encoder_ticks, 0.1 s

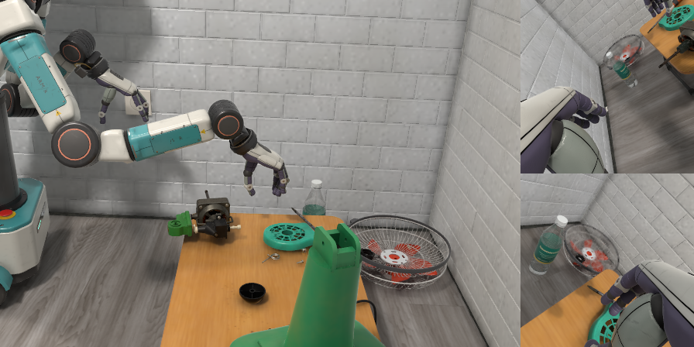R joints 48 24 -3 85 28 -67 -6, 712 -308 367, 0 1 -100, 99 12 0, 43, tips 15 17 122, 21 77 123, 4 71 123, -12 73 120, -27 80 107. L joints 12 -1 -52 143 -40 -101 29, 381 -14 458, 0 0 -100, -100 0 0, 93, tips 15 10 122, 21 -103 119, 4 -105 123, -13 -106 119, -28 -102 98. Torso joints 6. Camera 435 -1469 951, 20 89 -41, 98 -20 4
2594,2316,2010,3018,2370,1284,1981,43,15,17,122,21,77,123,4,71,123,-12,73,120,-27,80,107,2189,2042,1456,3671,1593,901,2374,93,15,10,122,21,-103,119,4,-105,123,-13,-106,119,-28,-102,98,6

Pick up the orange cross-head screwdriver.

2652,2308,1994,2902,2410,1343,1911,31,15,23,122,21,69,123,4,67,123,-12,69,119,-28,73,108,2189,2041,1456,3671,1593,900,2373,93,15,10,122,21,-103,119,4,-105,123,-13,-106,119,-28,-101,98,6
